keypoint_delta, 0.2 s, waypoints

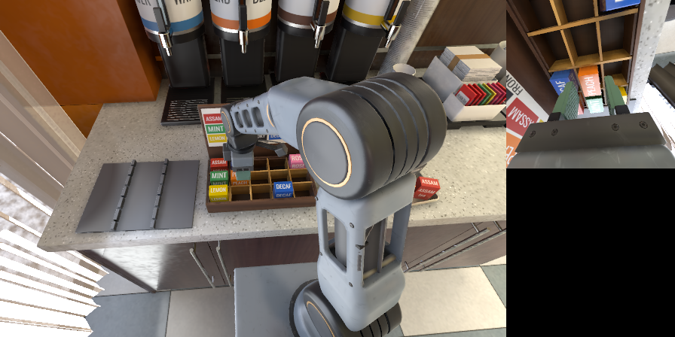R -29 543 408, -1 100 0, 7 0 -100, 43. Base. Head -4 53. Camera 645, 0 80 60, 100 0 0

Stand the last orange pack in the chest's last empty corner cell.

R553488497498500503502500495 B500500500
